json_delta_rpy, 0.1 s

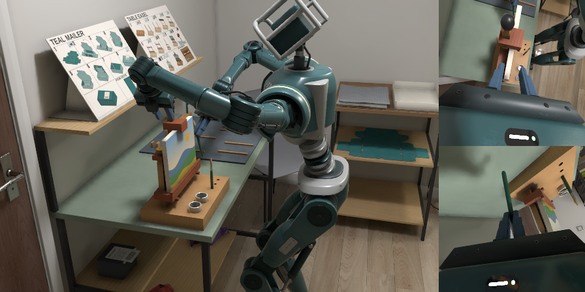R 413 1 168, 28 66 -69, -87 49 11, 8. L 381 358 366, 1 -58 -82, -100 0 -1, 32. Base. Camera -198 1585 835, 29 -87 -39, -95 -30 -3

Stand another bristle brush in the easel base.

{"right": {"position": {"x": -16.9, "y": 18.8, "z": 0.8}, "rotation": {"roll": 0.4, "pitch": 0.2, "yaw": 3.1}, "grip": 0.00}}
